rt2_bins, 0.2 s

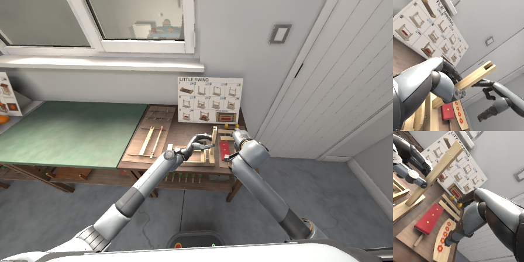R 505 -214 893, 26 -17 -95, 96 3 26, 94, tips 17 -8 123, 29 102 125, 6 102 125, -13 40 66. L 523 -94 896, -6 -100 2, -100 6 -1, 17, tips 16 -30 123, 25 -63 125, 6 -63 124, -13 -42 57. Base. Camera 129 -3 1416, 67 -3 -74, -4 -100 0

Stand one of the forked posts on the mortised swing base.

0 128 128 128 128 128 128 7 128 128 128 128 128 128 128 128 128 128 128 128 128 128 124 128 128 128 249 128 128 128 128 128 128 128 128 128 128 128 128 128 128 128
